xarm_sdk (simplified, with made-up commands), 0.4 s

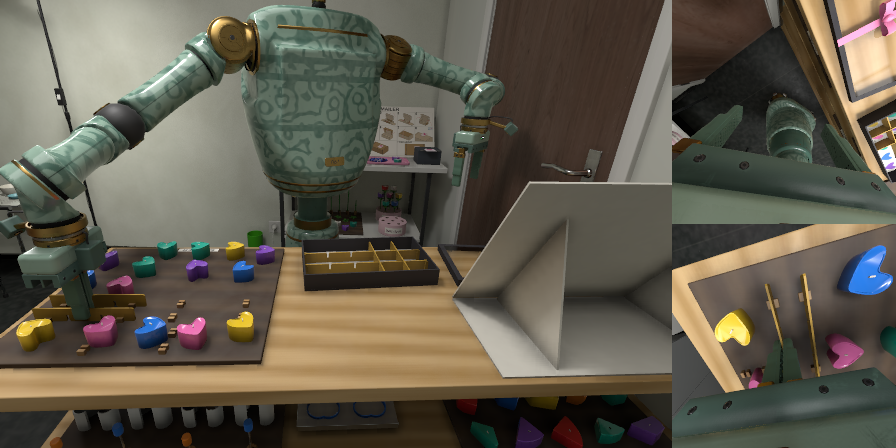R 396 -578 31, 0 1 -100, -90 44 0, 1. L 353 286 149, 0 -1 -100, 35 -94 1, 110. Base. Camera 985 -452 366, -82 45 -37, 47 88 2
right.set_servo_cartesian([396.0, -577.6, 30.7, -180.0, 0.4, -115.9])
right.set_gripper_position(11)
left.set_servo_cartesian([353.1, 285.6, 148.6, 179.7, 0.3, 20.6])
left.set_gripper_position(850)
base.move(0.0, 0.0, 0.0)

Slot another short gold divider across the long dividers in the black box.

right.set_servo_cartesian([395.8, -569.6, 66.6, -179.9, 0.4, -117.2])
right.set_gripper_position(3)
left.set_servo_cartesian([353.2, 285.9, 148.5, 179.7, 0.3, 20.6])
base.move(0.2, 0.0, 0.0)
